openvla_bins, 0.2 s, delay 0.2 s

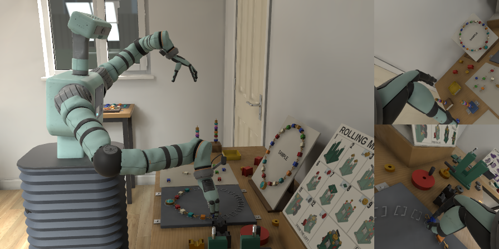R 88 280 1066, 13 89 45, 14 43 -89, 3, tips 13 28 104, 13 52 105, 6 36 58. L -13 -203 1520, 1 97 24, -100 3 -7, 81, tips 13 10 103, 18 -89 104, 3 -90 105. Base. Camera 567, -1 -97 -24

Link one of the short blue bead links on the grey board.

128 131 128 128 125 127 1 128 130 127 128 126 127 128 128 126 128 128 128 128 128 128 255 128 128 128 128 128 128 128 128 128 128 128 128
